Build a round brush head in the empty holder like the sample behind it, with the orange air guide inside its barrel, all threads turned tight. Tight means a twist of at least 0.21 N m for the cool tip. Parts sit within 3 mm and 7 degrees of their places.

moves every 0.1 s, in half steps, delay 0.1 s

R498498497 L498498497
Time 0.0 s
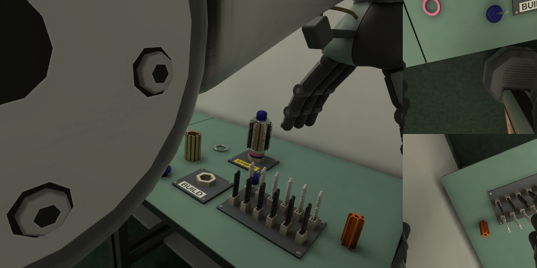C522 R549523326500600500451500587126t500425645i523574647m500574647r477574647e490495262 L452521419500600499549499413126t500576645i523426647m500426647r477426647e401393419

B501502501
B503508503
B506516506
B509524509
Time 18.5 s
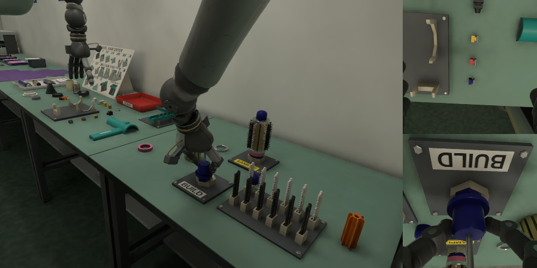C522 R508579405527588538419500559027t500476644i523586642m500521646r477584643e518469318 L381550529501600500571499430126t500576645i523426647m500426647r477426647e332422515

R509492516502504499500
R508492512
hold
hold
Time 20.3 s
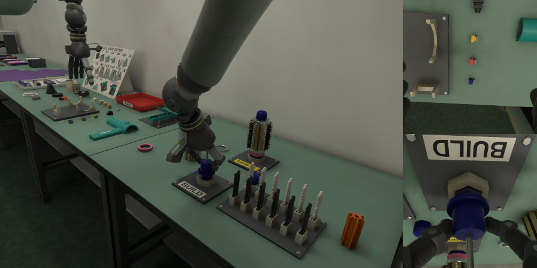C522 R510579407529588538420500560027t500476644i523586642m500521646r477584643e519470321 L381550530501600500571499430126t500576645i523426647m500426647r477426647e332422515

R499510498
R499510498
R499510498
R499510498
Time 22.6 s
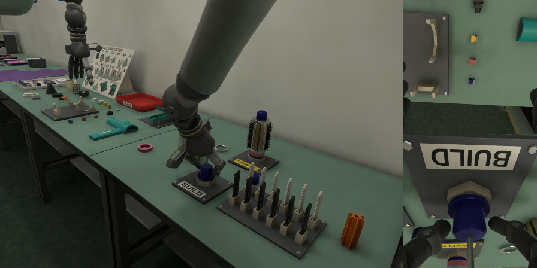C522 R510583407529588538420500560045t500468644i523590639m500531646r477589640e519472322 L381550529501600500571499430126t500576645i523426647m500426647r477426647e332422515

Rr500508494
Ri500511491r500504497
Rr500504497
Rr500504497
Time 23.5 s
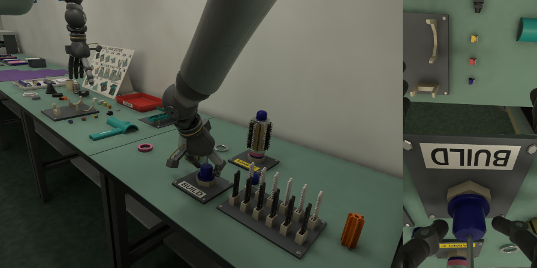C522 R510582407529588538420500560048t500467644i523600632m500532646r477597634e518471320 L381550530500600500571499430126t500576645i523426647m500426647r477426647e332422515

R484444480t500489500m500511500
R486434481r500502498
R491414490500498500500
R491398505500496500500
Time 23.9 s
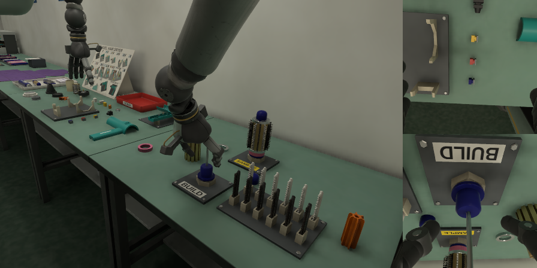C522 R507569403529588538420500560069t500456644i523600632m500543646r477603629e517464312 L381550529501600500571499430126t500576645i523426647m500426647r477426647e332422515

R481388520500496500500
R464394533500496500500e527476551
R442416554498496501500e552494618
R428446570498496501500e559502679
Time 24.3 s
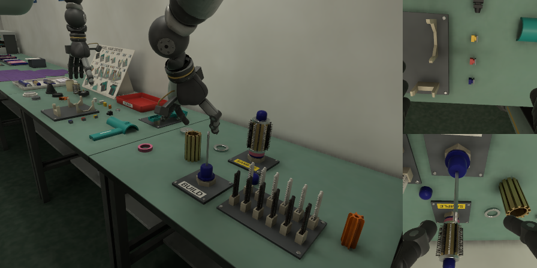C522 R501546408527588540418500557071t500455644i523600632m500544646r477603629e522459321 L381550529500600500571499430126t500576645i523426647m500426647r477426647e332422515

R422476578
R420498578499498498500
R414510580499496498500e488514722
R412514579e461494715
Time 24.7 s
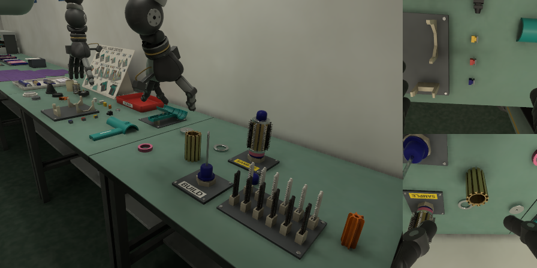C522 R484542425526588540416500555072t500455644i523600632m500544646r477603629e526461367 L381550530500600500571499430126t500576645i523426647m500426647r477426647e332422515

R410524577498498501500e442468699
R410536579e422456680
R420556570501496502500e415466640
R430576561501494502500e427510593
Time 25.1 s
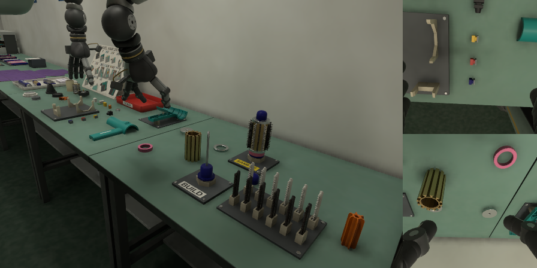C522 R466549443526588540415501553072t500455644i523600632m500544646r477603629e510454406 L381550530501600500571499430126t500576645i523426647m500426647r477426647e332422515

R446596544e451560547
R463610529501496502500e468582513
R479614512501496502500e481576497
R490606503501496502500e491566484
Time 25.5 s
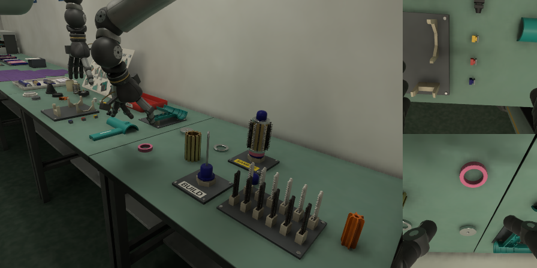C522 R456573453525588541414501551072t500455644i523600632m500544646r477603629e501468413 L381550530501600500571499430126t500576645i523426647m500426647r477426647e332422515

R496582499501496502500e502560470
R499558496e509552466
R500530494e508528477
R501510496e504508491
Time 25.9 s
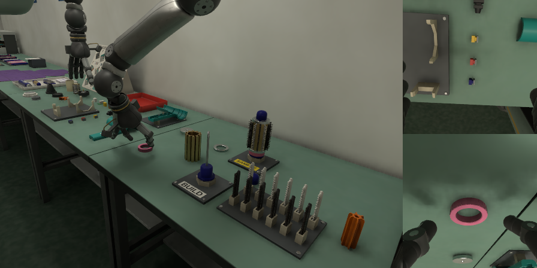C522 R455587453524588541413501549072t500455644i523600632m500544646r477603629e501479407 L381550530501600500571499430126t500576645i523426647m500426647r477426647e332422515

Re501500498
hold
R499498498t500502500i500503497m500499500
R504506505t500505500m500495500
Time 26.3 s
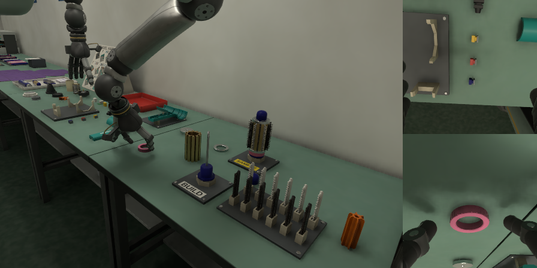C522 R455587453523588541413500549071t500455644i523600632m500544646r477603629e501479407 L381550530501600499571499430126t500576645i523426647m500426647r477426647e332422515

R510516514t500506500e501504498
R513518517i500503497m500495500e504514486
R513516517t500501500m500498500e504514486
R507512510t500505500i500502498m500492500r500498502
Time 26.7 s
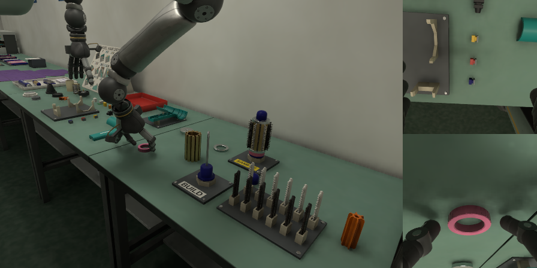C522 R457590456523588541413500549062t500460644i523599632m500539646r477603629e501481405 L381550530501600499571499430126t500576645i523426647m500426647r477426647e332422515

Rt500502500i500504497m500498500r500500499
Rt500504500m500494500r500499501
Rt500509500i500501499m500488499r500496503
Rt500513499i500495504m500482497r500494505
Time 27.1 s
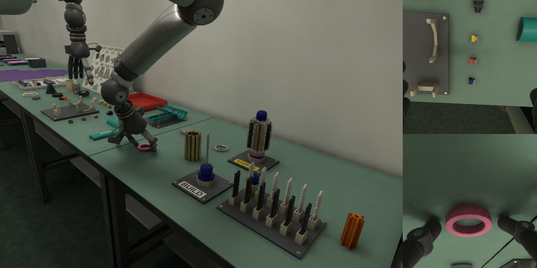C522 R458591457523588541413500549060t500460644i523601630m500537646r477602630e501482405 L381550530501600500571499430126t500576645i523426647m500426647r477426647e332422515

Ri500494505
Rt500513499i500494505m500488498r500494505
Ri500494505m500493499r500493505
Ri500493505r500493505
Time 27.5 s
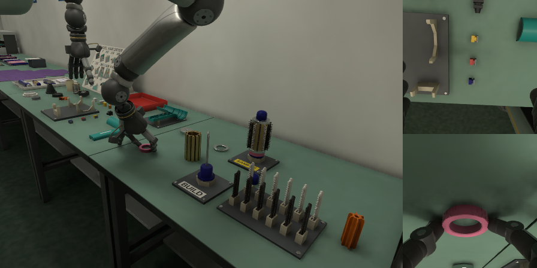C522 R458591457524588541413501549044t500464645i523596635m500526645r477595635e501482405 L381550530501600500571499430126t500576645i523426647m500426647r477426647e332422515

Rt500513499m500492499r500493504
Rr500493504
Ri500494504r500493504
Rt500513498i500494504m500491498r500493504
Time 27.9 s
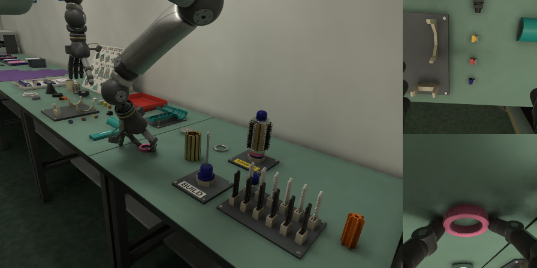C522 R458591457524588541413501549044t500464645i523592638m500526646r477586641e501482405 L381550530501600500571499430126t500576645i523426647m500426647r477426647e332422515

R498502501i500494504m500490498r500493504
R499480498501498502500
R501452496
R505418495502496501500e529458492
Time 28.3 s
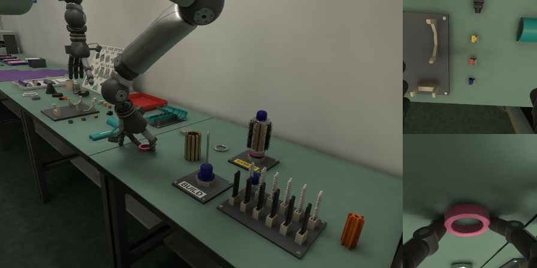C522 R458588457523588541413500548044t500467645i523588641m500528646r477580645e503480404 L381550530501600499571499430126t500576645i523426647m500426647r477426647e332422515

R506394490502492501500e533442491
R523382477500490500500t500509498i500498501m500487496r500499500e544426479
R539386460499490498500e553422460
R558408442500488500500e565422421
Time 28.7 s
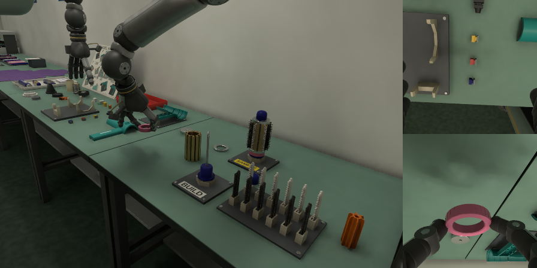C522 R461566454520588543410499543043t500467645i523586642m500528646r477578645e513465399 L381550530501600499571499430126t500576645i523426647m500426647r477426647e332422515

R574430425500488500500i500498501e573428384
R586452414500490500500
R590468408500492500500
R590478406500492500500
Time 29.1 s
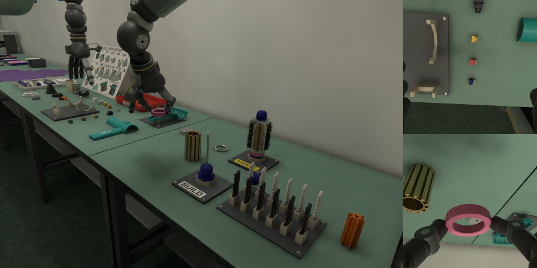C522 R480552435516588544406500535043t500467645i523584643m500528646r477578645e527453367 L381550530501600499571499430126t500576645i523426647m500426647r477426647e331422515

R590480408500490500500i500498501e504476291
R593482409500490500500e476480297
R591482410502490499500
R583492417502492499500
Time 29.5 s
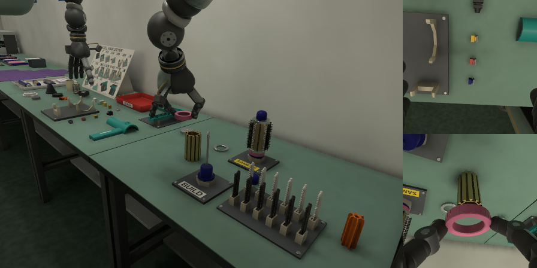C522 R497548418513588545404499529043t500467645i523582643m500528646r477578645e523449322 L381550529501600499571499430126t500576645i523426647m500426647r477426647e331422515

R573504428499492498500e441514379
R547528453
R519552478
R503564497
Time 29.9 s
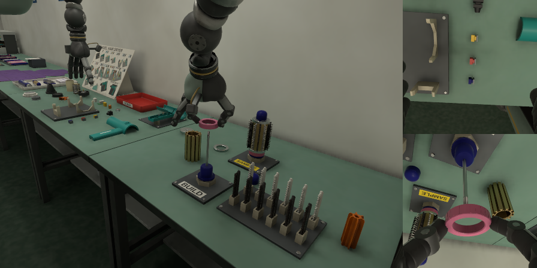C522 R510553406511588546403499525043t500467645i523582644m500528646r477578645e515452307 L381549529501600500571499430126t500576645i523426647m500426647r477426647e332422515

R498568501
R498566499
R497564497
R497560497
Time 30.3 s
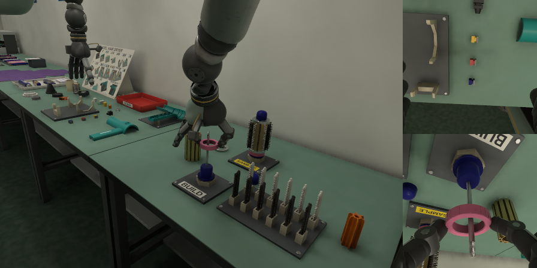C522 R510566406511588545403500525043t500467645i523582644m500528646r477578645e518457313 L381550530500600499571499430126t500576645i523426647m500426647r477426647e332422515

R498548499
R498528499
hold
hold
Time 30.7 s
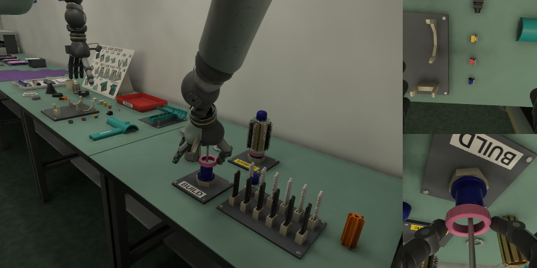C522 R510575406511588546403500525043t500467645i523582644m500528646r477578645e519461317 L381550530500600500571499430126t500576645i523426647m500426647r477426647e332422515

R499498498
hold
R498502499
R495506497501500502500
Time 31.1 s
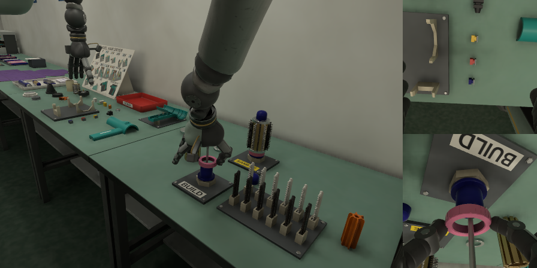C522 R510575406512588546403500525043t500467645i523582644m500528646r477578645e519461317 L381550529501600500571499430126t500576645i523426647m500426647r477426647e332422515

R495508497
R497508497
R499508498
R499508498
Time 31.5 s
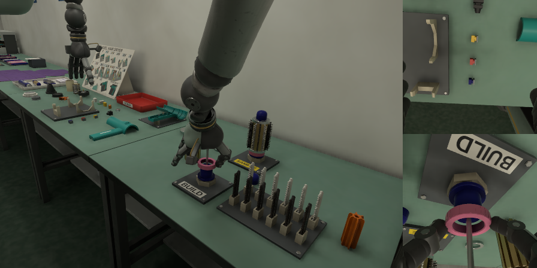C522 R510577406511588546403499525043t500467645i523582644m500528646r477578645e519462317 L381550529501600500571499430126t500576645i523426647m500426647r477426647e332422515

R498508499
R498508499
R499506498
hold
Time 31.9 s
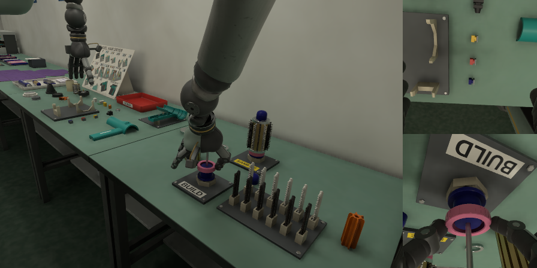C522 R510579406511588546403499525043t500467645i523582644m500528646r477578645e520463318 L381550530501600500571499430126t500576645i523426647m500426647r477426647e332422515

hold
R499516498t500507499i500499500m500489497
R499530498t500503500m500495499
R498524499t500499500i500501500m500500501
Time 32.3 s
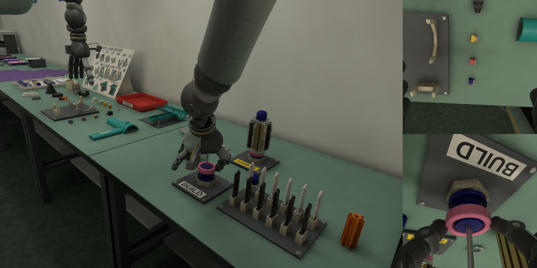C522 R510583406511588546403499525044t500467645i523581644m500528646r477578645e520465320 L381550529501600500571499430126t500576645i523426647m500426647r477426647e332422515

Ri500501500m500501500
Rt500499500
Rt500499500m500501500
Rt500498500m500502500
R499496496t500494500i500505497m500507500r500506497
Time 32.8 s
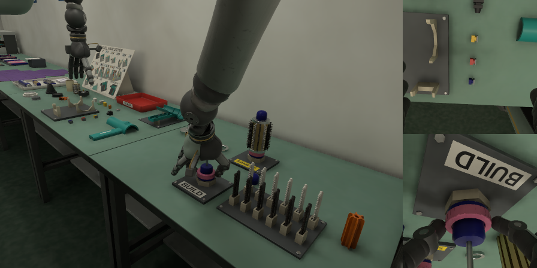C522 R509584406511588546403499525048t500465645i523582644m500531647r477578645e520465321 L381550529501600500571499430126t500576645i523426647m500426647r477426647e332422515

R497478488i500510494m500507500r500514493e490494474
R494458479t500496500i500514490r500514492e483484453
R492452473t500499500i500514490r500513491
R494456479i500511491r500510493
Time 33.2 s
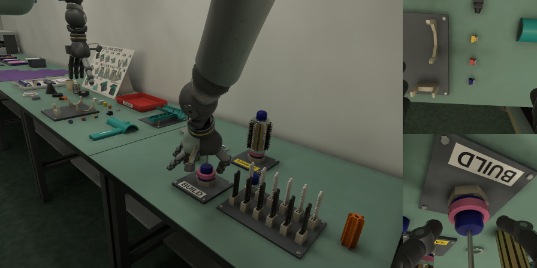C522 R509577402511588546403499525059t500461645i523594636m500537647r477591638e517462313 L381550529501600500571499430126t500576645i523426647m500426647r477426647e332422515

R497474488i500508494r500510492
Rr500508494
R500500500i500504496
Rr500504496
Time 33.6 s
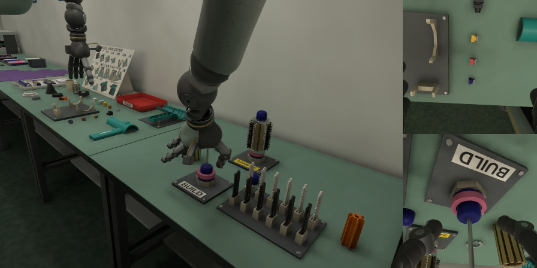C522 R508574401511588546403499525059t500461645i523600632m500537647r477600631e516460310 L381550530500600500571499430126t500576645i523426647m500426647r477426647e332422515

R499496498t500502500i500503498m500498500r500502498
R498480501500508500500t500505500m500495500
R498464507500518500500
R501454533500532500500t500505500m500495500
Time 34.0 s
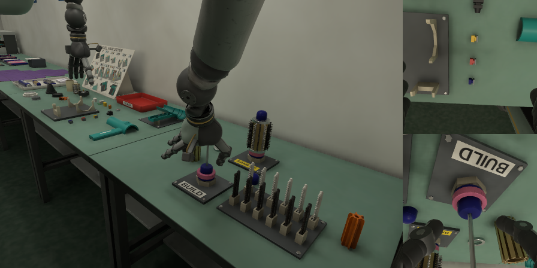C522 R508570401514588545405499531053t500464645i523602630m500534647r477600631e516459309 L381550529500600500571499430126t500576645i523426647m500426647r477426647e332422515

R508450564500544500500t500505500m500495500
R513464596500548500500t500502500m500498500
R516486616498548499500t500505499i500498502m500493499r500501499
R517496628498550499500t500503500i500501500m500498500r500502498e541530696
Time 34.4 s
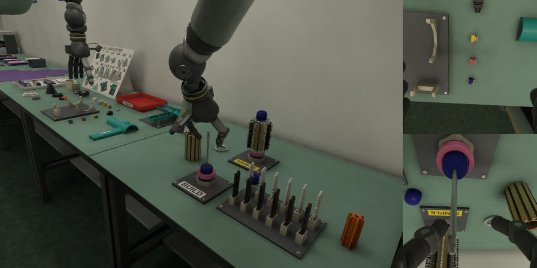C522 R512563423529588537423499564043t500468645i523602630m500529646r477600632e524464330 L381550530500600500571499430126t500576645i523426647m500426647r477426647e332422515

R518496630499550498500t500504499i500499501m500496499e517526701
R517498628499552498500t500501500i500501499m500501500r500504496e494528693
R514506625500554500500r500504496e470532683
R513526613500556500500
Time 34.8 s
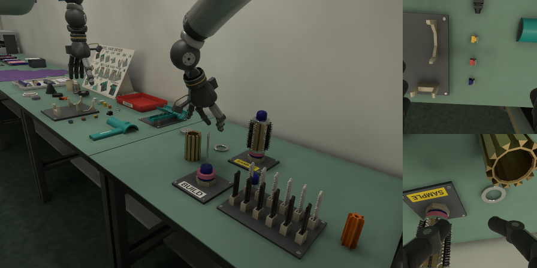C522 R516564451541588523453499588041t500470645i523601631m500528646r477600632e523469371 L381550530501600500571499430126t500576645i523426647m500426647r477426647e331422515

R511550599498560501500e430540657
R507574571498558501500e421540634
R503588541499550498500e422548599
R502578514499538498500e436548560
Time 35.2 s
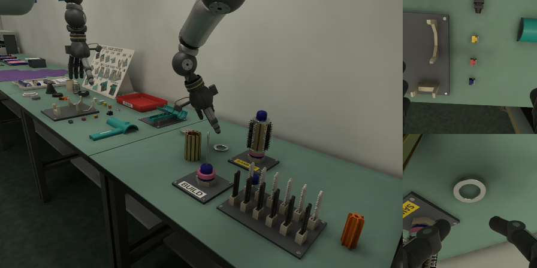C522 R518577465547588506487500599041t500470645i523601631m500528646r477600632e508479399 L381550530501600499571499430126t500576645i523426647m500426647r477426647e331422515

R502556499500524500500e457536531
R502532493502512499500e479520512
hold
hold
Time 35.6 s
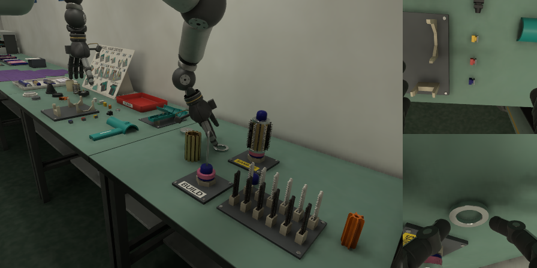C522 R518585465548588501499500600041t500470645i523601631m500528646r477600632e502483403 L381550529501600500571499430126t500576645i523426647m500426647r477426647e331422515

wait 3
R501498498
hold
R501498496
hold
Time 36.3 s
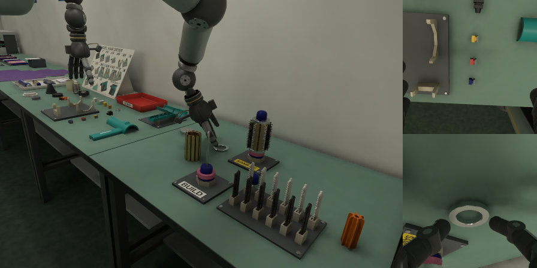C522 R518585465548588501498500600041t500470645i523601631m500528646r477600632e502483403 L381550530501600499571499430126t500576645i523426647m500426647r477426647e331422515

hold
R512506499501502502500
R525514501
R529516500
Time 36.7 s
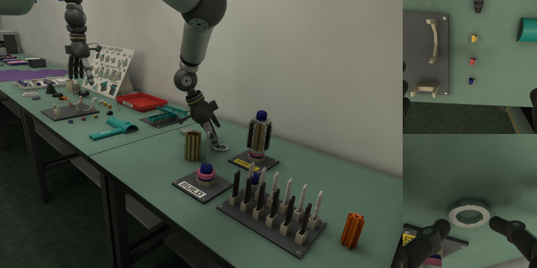C522 R521587465547588500499500600041t500470645i523601631m500528646r477600632e502484403 L381550530501600499571499430126t500576645i523426647m500426647r477426647e331422515

R522514498
R513508496
hold
hold
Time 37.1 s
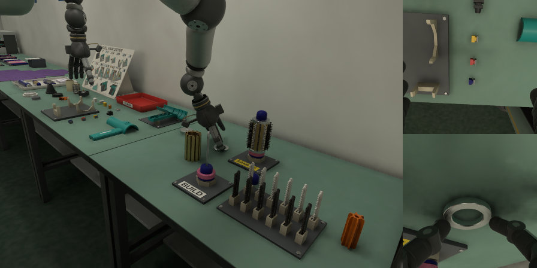C522 R524589465547588500499500600041t500470645i523601631m500528646r477600632e502484403 L381550530501600499571499430126t500576645i523426647m500426647r477426647e331422515

hold
Rt500501500i500502498m500499500r500503497
R499498498t500505500m500496500
hold
R498496499t500505500m500496500
Rt500505500m500496500
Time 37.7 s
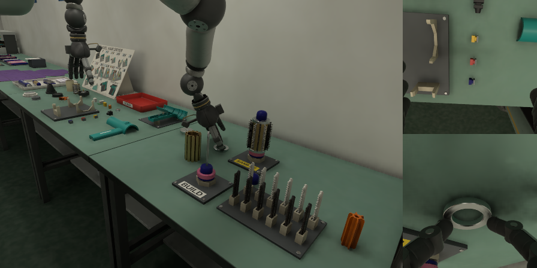C522 R524589465547588501499500600034t500474645i523600632m500525646r477599632e502484403 L381550530501600499571499430126t500576645i523426647m500426647r477426647e331422515

Rt500505500m500496500
Rt500502499m500497499
Rt500506498i500500499m500490497r500501499
Rt500510496i500497503m500483494r500498502
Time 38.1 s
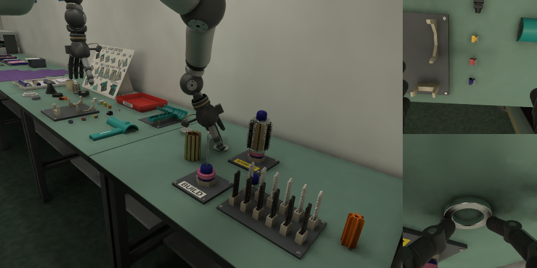C522 R524589465547588501499500600033t500475645i523600632m500525646r477599633e502484403 L381550530501600499571499430126t500576645i523426647m500426647r477426647e331422515

Rt500512496i500494505m500482494r500495504
Ri500494505r500494504
Ri500494504r500494504
Ri500495504r500494504
Ri500496502r500493504
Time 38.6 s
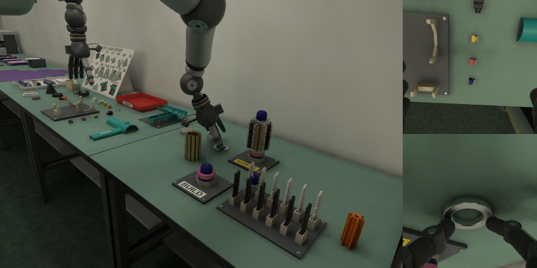C522 R524589465547588501499500600033t500475645i523591639m500525646r477591638e502484403 L381550530501600499571499430126t500576645i523426647m500426647r477426647e331422515

Ri500495503r500493504
hold
Ri500494503r500494503
hold
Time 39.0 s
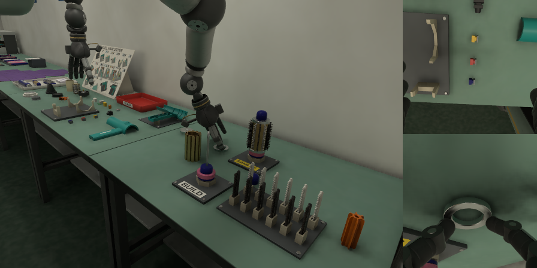C522 R524589465547588501499500600033t500475645i523587641m500525646r477585642e502484403 L381550530501600499571499430126t500576645i523426647m500426647r477426647e331422515

Ri500496502r500495502
R501494496i500495502r500496502
R501472496500498500500
R499446496
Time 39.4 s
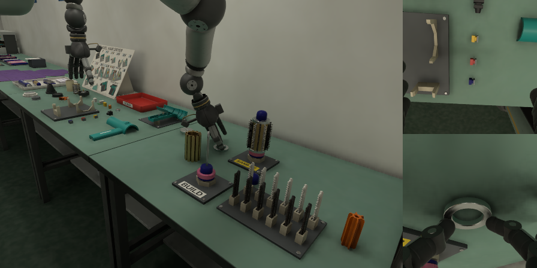C522 R524588465547588501499500600033t500475645i523581644m500525646r477579645e503483402 L381550530501600499571499430126t500576645i523426647m500426647r477426647e331422515

R498412494500494500500
R498392486501490502500e542440480
R495380468500488500500e551410475
R486388442500488500500e551388473
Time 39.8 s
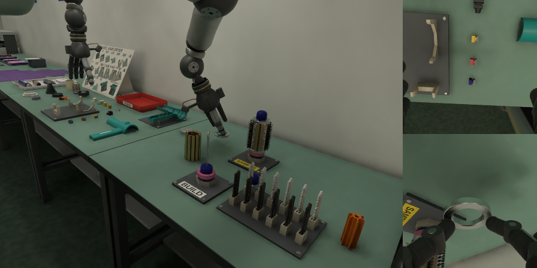C522 R523569463546588504493499600033t500475645i523579644m500525646r477578645e513470397 L381550530501600499571499430126t500576645i523426647m500426647r477426647e331422515

R478408413498488501500e549380461
R474430391498488501500e537388454
R470454378498490501500e528404453
R470470369498492501500e524436439
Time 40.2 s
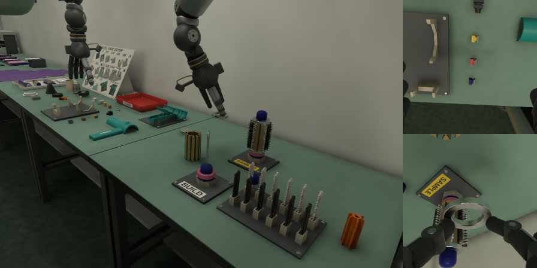C522 R518550445547588509483499599033t500475645i523579644m500525646r477578645e521446387 L381550530501600499571499430126t500576645i523426647m500426647r477426647e331422515

R469478367498490501500e524458429
R468482372498490501500e518462437
R469488382498492501500e514474440
R474502401498492501500e513500442
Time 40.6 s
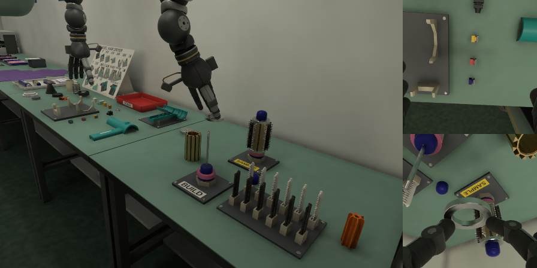C522 R512546417546588512476499597033t500475645i523579644m500525646r477578645e526438372 L381550529501600499571499430126t500576645i523426647m500426647r477426647e331422515

R485530440e509530464
R496554478e503552489
R499566496e502558501
R500568500e502554499
